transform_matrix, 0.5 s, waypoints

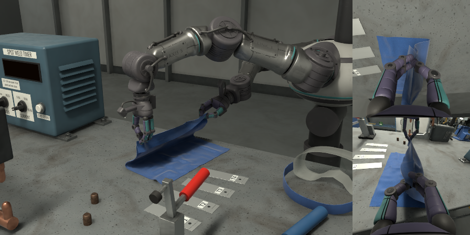R 268 290 941, 23 93 -28, 96 -18 21, 0, tips 0 -2 96, 8 1 97, -8 0 97. L 307 507 942, 1 0 -100, 98 -19 1, 0, tips 0 4 96, 8 -2 97, -8 -1 97. Camera -191 1132 1272, 51 -79 -33, -84 -54 -2
right matrix: -0.144 0.962 0.234 0.268 0.314 -0.180 0.932 0.290 0.939 0.207 -0.276 0.941; gripper: 0.000; thumb: 0.000 -0.002 0.096; index: 0.008 0.001 0.097; middle: -0.008 0.000 0.097
left matrix: 0.190 0.982 0.008 0.307 0.982 -0.190 0.003 0.507 0.004 0.007 -1.000 0.942; gripper: 0.000; thumb: 0.000 0.004 0.096; index: 0.008 -0.002 0.097; middle: -0.008 -0.001 0.097

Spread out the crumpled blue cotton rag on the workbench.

right matrix: -0.460 0.868 0.184 0.227 0.340 -0.020 0.940 0.298 0.820 0.495 -0.286 0.917; thumb: 0.000 0.013 0.087; index: 0.008 -0.011 0.091; middle: -0.008 -0.011 0.091
left matrix: 0.190 0.982 -0.004 0.270 0.982 -0.190 -0.006 0.514 -0.006 -0.003 -1.000 0.915; thumb: 0.000 -0.010 0.088; index: 0.008 0.009 0.091; middle: -0.008 0.009 0.091
